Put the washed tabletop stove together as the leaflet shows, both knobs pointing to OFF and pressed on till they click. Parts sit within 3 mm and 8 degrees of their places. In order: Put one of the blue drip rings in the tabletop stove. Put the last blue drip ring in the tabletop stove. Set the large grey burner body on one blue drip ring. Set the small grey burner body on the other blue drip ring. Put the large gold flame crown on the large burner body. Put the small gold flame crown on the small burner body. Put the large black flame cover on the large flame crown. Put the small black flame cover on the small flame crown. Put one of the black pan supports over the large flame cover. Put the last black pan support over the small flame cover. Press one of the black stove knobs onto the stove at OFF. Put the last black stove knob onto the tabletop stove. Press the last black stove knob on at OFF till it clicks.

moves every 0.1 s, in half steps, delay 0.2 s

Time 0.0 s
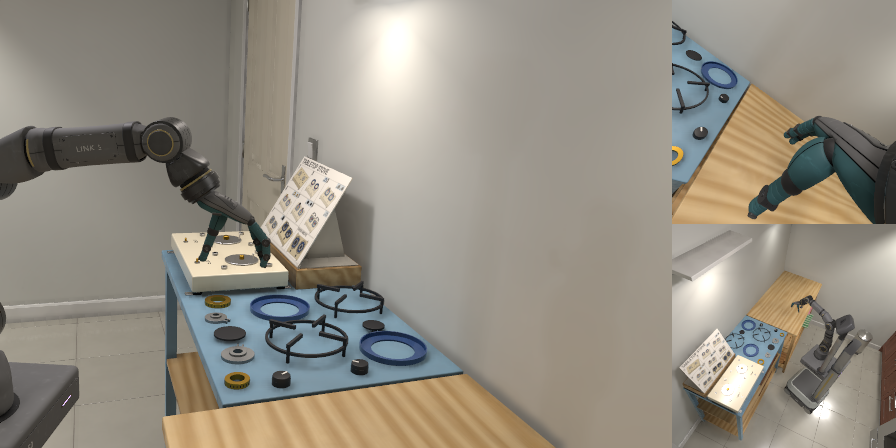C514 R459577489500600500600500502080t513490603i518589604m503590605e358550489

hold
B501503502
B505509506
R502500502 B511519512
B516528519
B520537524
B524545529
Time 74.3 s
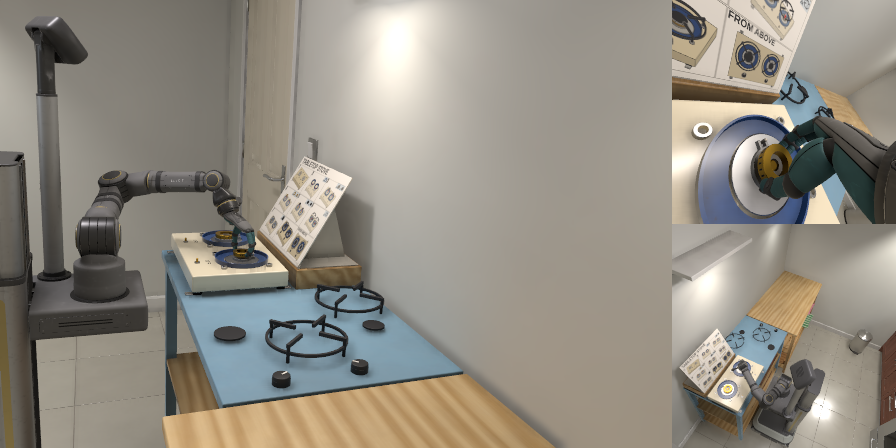C514 R438631674499600499579500438043t512510604i517565606m504566606e339595698

hold
Rt501512499i500492499m501496499
Rt500504500i500497500m500499500
Rt500499500i500501500m500501500
Rt500499500i500501500m500502500
Rt500499500i500502500m500502500
Rt500498500i500502500m500503500
Rt500495500i500507500m500506500
Rt500494500i500508500m500507500
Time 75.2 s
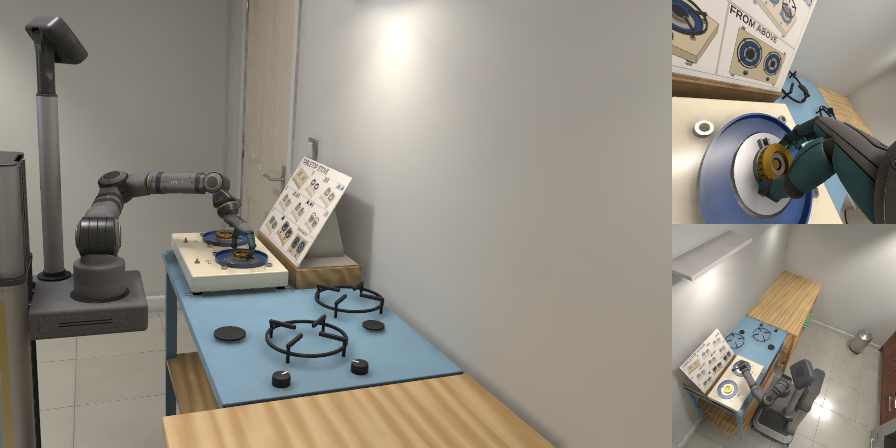C514 R438632674499600499579500438048t512507605i517568606m504568606e339595698

Rt500497500
hold
R502496498
R502480498
R501460496t500499500i500501500m500502500
R503434479500498500500
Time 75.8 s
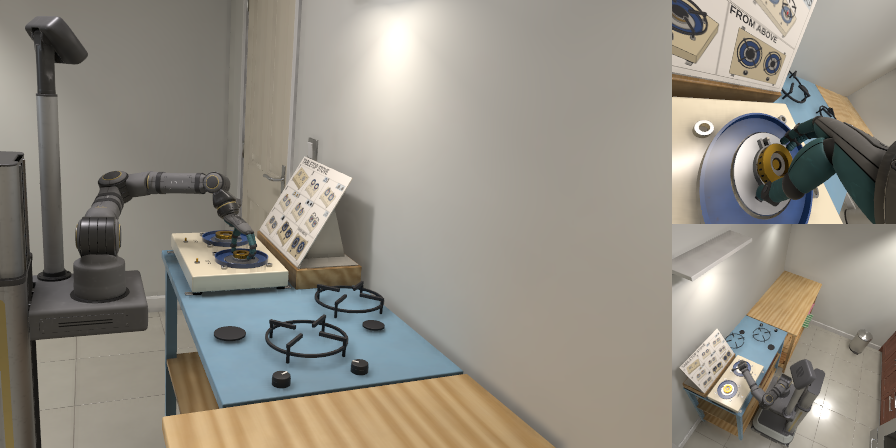C514 R438631674499600499579500438060t512503605i517575606m504575606e339594698

R508420458500496500500t501497500i500503500m500503500
R531444426500488500500e536452484
R558484402500482500500t500497500i500504500m500503500
R586518390500480500500t500498500
R600530389500480500500t500497500i500503500m500503500
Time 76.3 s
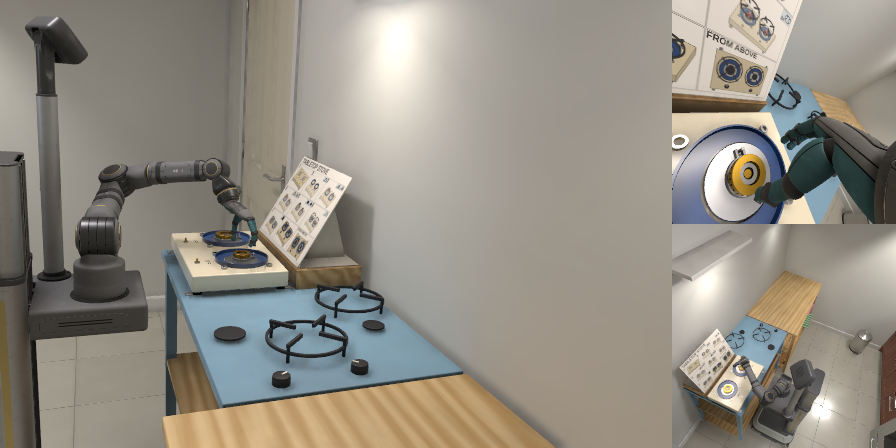C514 R440619667499600499581500442065t513500605i517578606m504578606e344586695

R595532382500480498500
R581532370502480498500t500497500i500502500m500503500e601438436
R557532358502480498500e589436422
R535532349502480498500t500497500i500503500m500503500e576434405
R512532344500478498500e558432392
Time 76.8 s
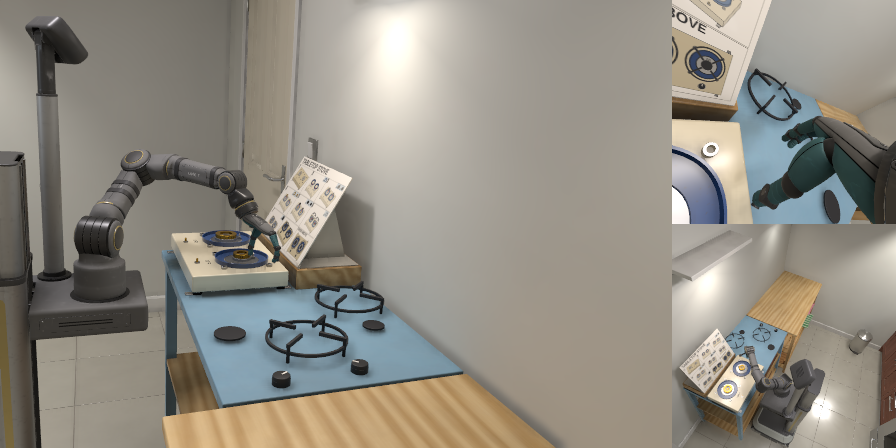C514 R458625642499600499589501454074t513496605i518583606m503582606e366573683

R494532345500478498500t500498499i500503499m500503499
R471534349500478498500t500499500
R450534356500480498500t500497499i500503499m500504500
R427536370500478498500m500503500
R415538380500478500500t500499500i500501500m500501500e486464393
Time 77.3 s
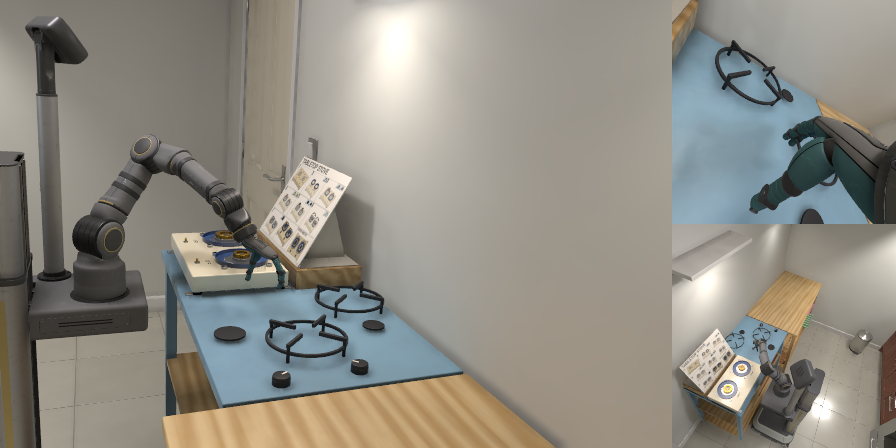C514 R458632610499600500595500469080t513493604i518586605m503586605e374559658

R435538380500480500500t500498500i500501500m500502500e519492416
R466536382500482500500e559518436
R490530396500486500500
R500524421500490500500
R501514453
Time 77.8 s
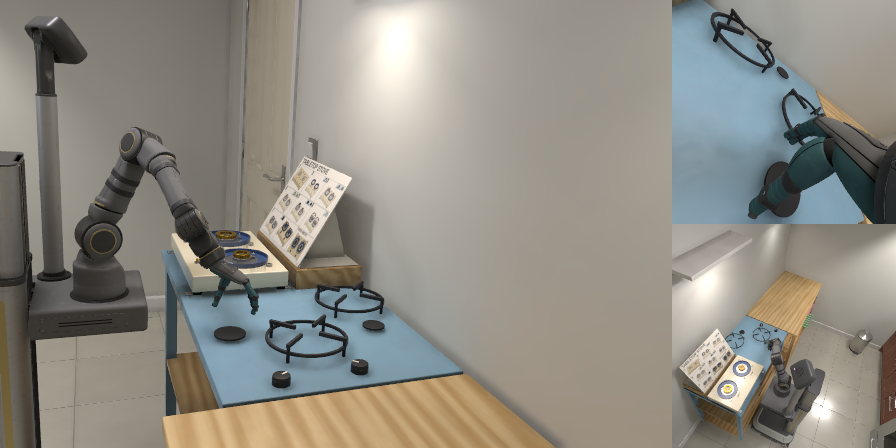C514 R446640584500600500599500483080t512489603i518589604m503590605e380557640

hold
hold
R502500498
hold
hold
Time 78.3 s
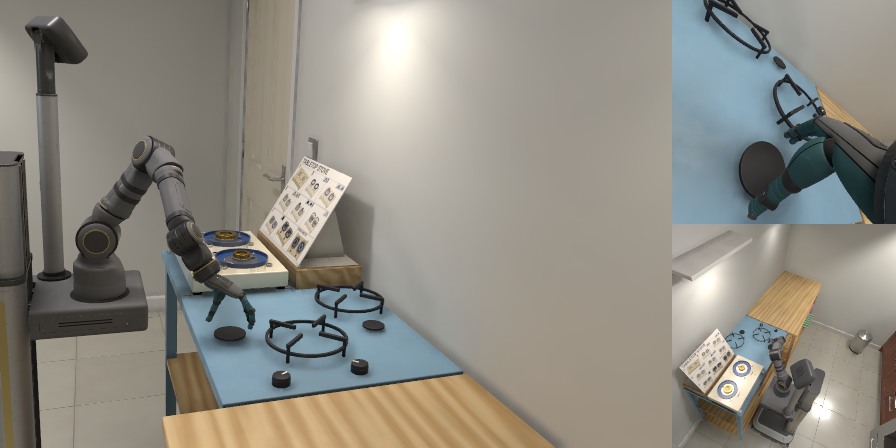C514 R446642576500600500599500486080t513489603i518589604m503590605e384560637

hold
hold
R500498502
hold
R500498502
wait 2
R500514502
R501530504
R501540504
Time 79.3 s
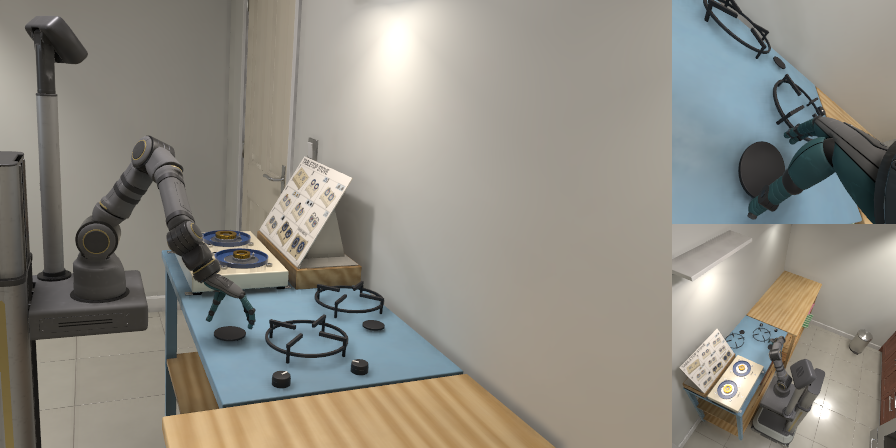C514 R446642576500600500599500486080t513490603i518589604m503590605e384560637

R500538502t500501501i500499501m500498500
R500526500
R500514500
hold
hold
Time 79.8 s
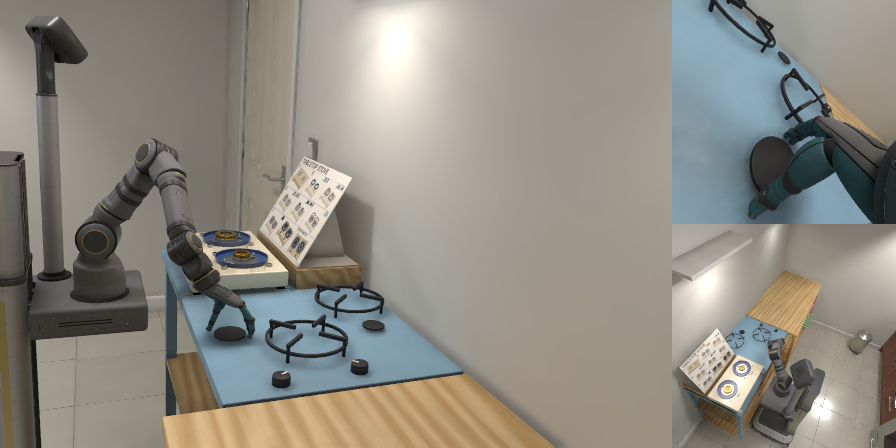C514 R446649577500600500599500486080t512490603i518588605m503588605e387562636

hold
Rt500503501i500495501m500497500
Rt500505501i500493501m500495500
Ri500493501m500495500
Ri500495500m500495500
Rt500502500i500501500m500495500
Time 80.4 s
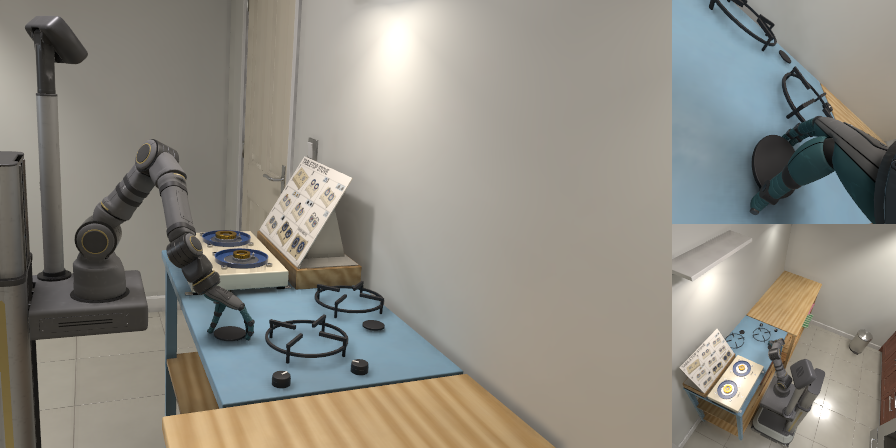C514 R446650577500600500599500486075t512494604i518581606m503584605e387562636

Rm500495500
Rt500497499m500499500
Rt500501500i500496500m500499500
Rt500507502i500492501m500498500
Rt500512503i500491501m500496500
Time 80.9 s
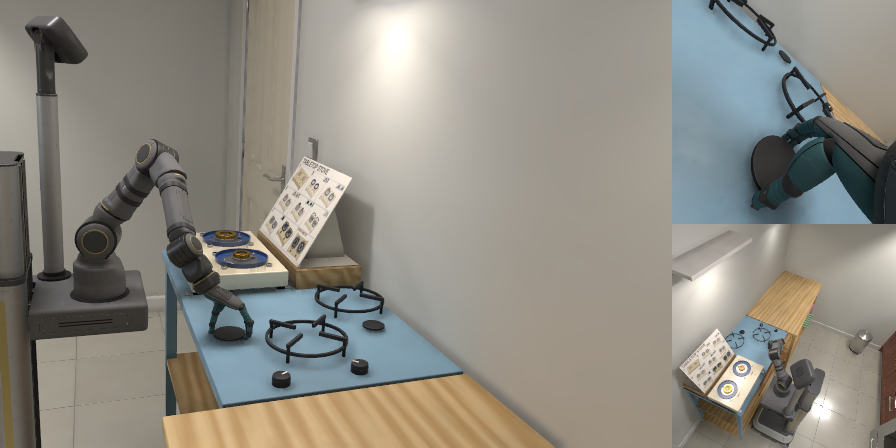C514 R446650577500600500599500486073t512495604i518581606m503580605e387562636

hold
Rt501511501i500492500m500496500
hold
Rm500496500
hold
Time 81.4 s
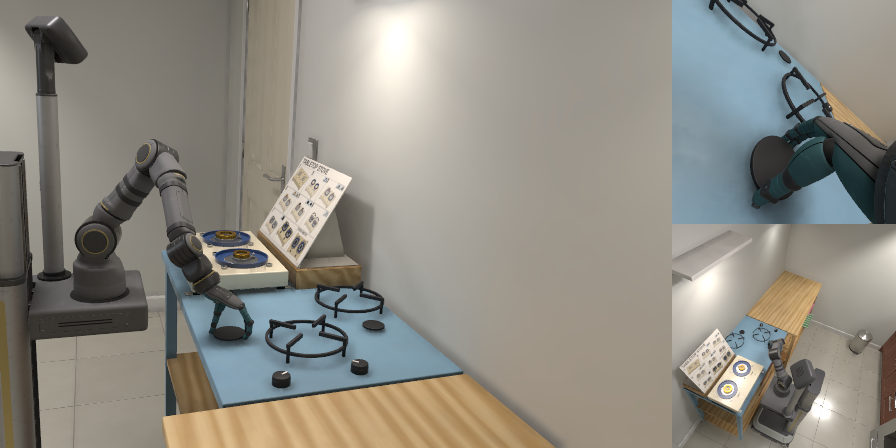C514 R446649577500600500599500486069t513497605i518579605m503579605e387562636

hold
R500480502
R499454506
R496418525e447468524
R493396548500498500500e420458533
R500400581500496502500
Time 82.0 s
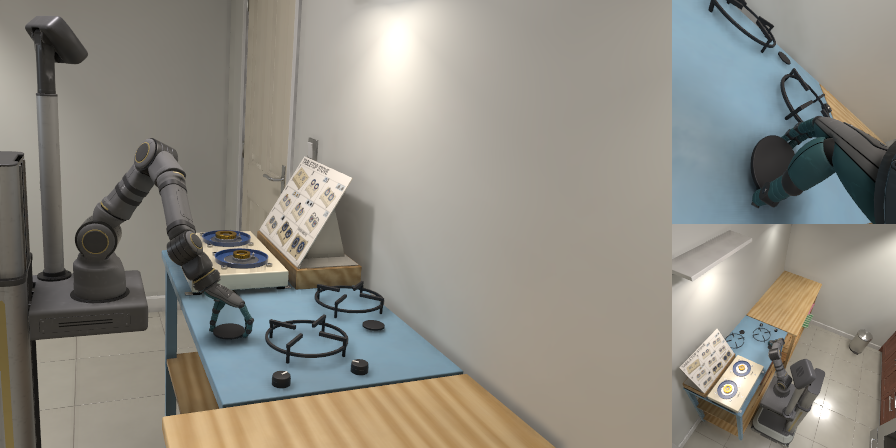C514 R445645577500600500599500486068t513497605i518578605m503579605e383559637

R510416606500492502500
R543444621502490502500
R572466625502490500500
R585484631500490500500e519516556
R578492640500490500500e518518562
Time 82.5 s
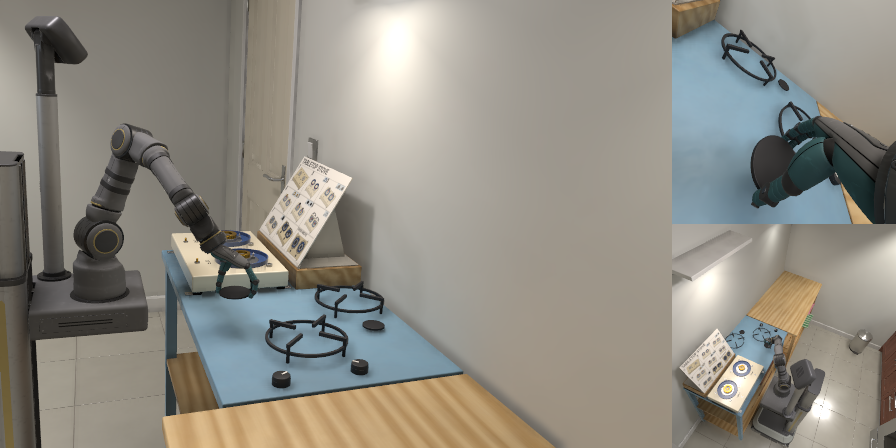C514 R449628596500600500600500490068t513497605i518578605m503579605e368553645

R562496650500488500500e506518564
R546496655502490500500e492516564
R529496660502490500500e481516564
R517496661502490498500e472518565
R501496662500490498500
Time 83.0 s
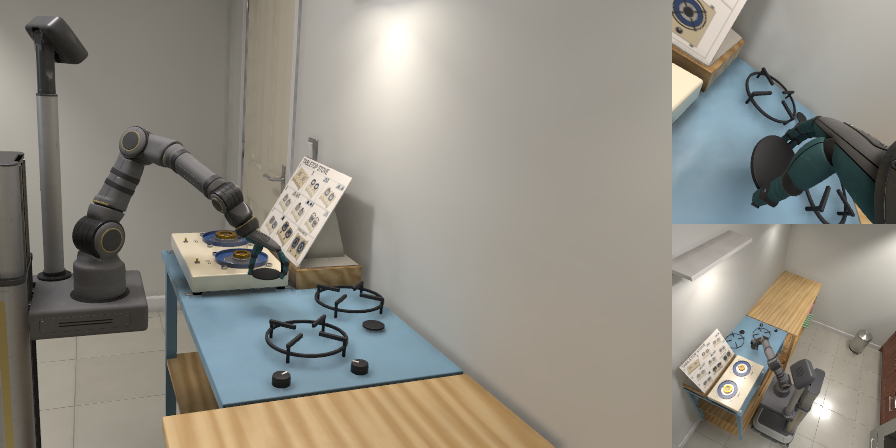C514 R463626626499600500600501497068t513497605i518578605m503579605e370557659

R490496659500490500500
R476496658500492500500t499510502i499493501
R465496657502492500500
R451496653502492500500e434526555
R440496649502490500500t500512501i500492501m501496500e427530552
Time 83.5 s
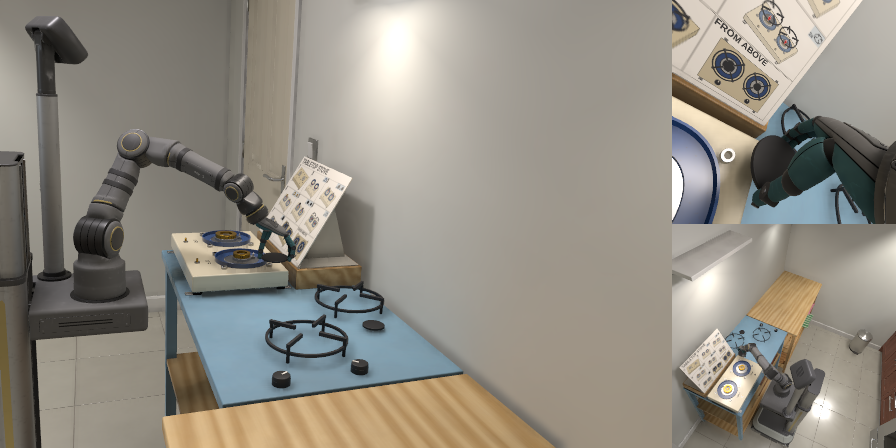C514 R462626660500600500600500504069t512497605i518578606m503579605e360561672

R427498643500490500500
R416498636500490500500
R402496626500490500500
R392496616500490502500
R377494598500490502500
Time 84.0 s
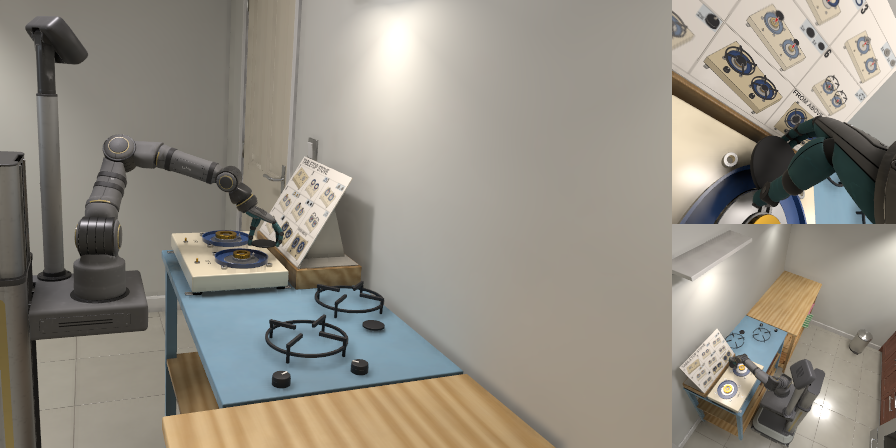C514 R448625691501600500599500511068t512497605i518578606m504579605e343568681

R369496583500490502500e387534489
R382496585500490500500e403538491
R405496595502490500500e434540502
R439496592
R465498576500496502500
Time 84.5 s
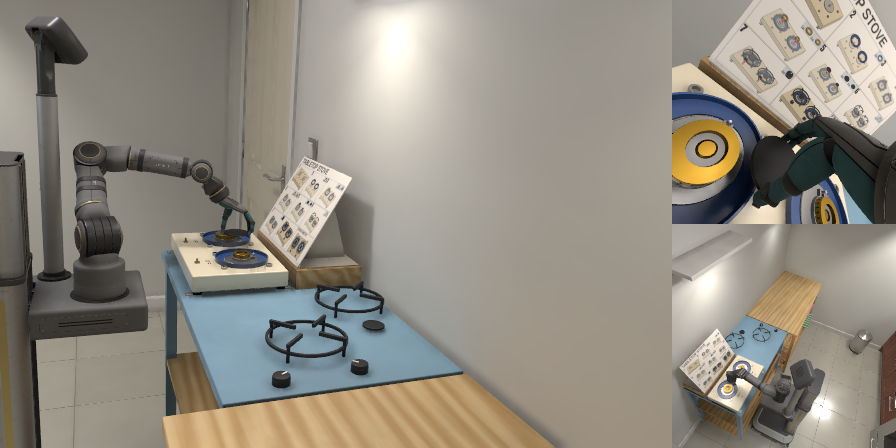C514 R423625712501600500598499518068t512497605i518578606m504579605e322575681

R485498547t501511501m500495500
R497498523500498502500
R501498506
hold
hold
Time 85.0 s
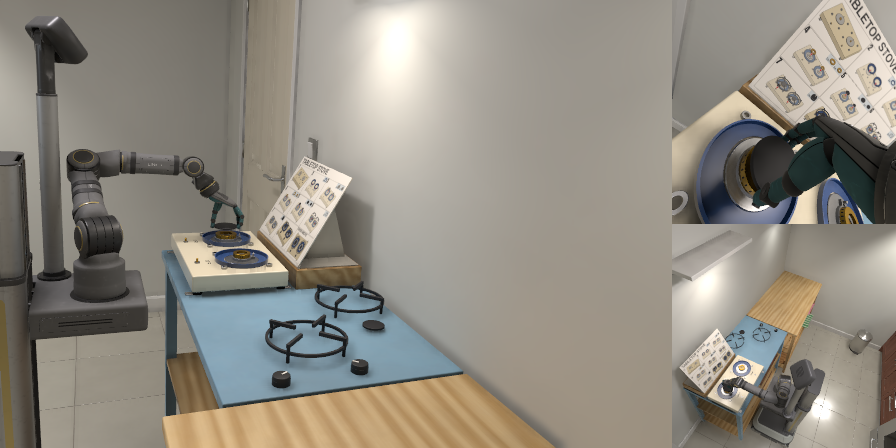C514 R417624725500600500598500520068t513497605i518578606m504578605e321578683

hold
hold
R504498497
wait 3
R504510497
R506522497498500498500
R506526497
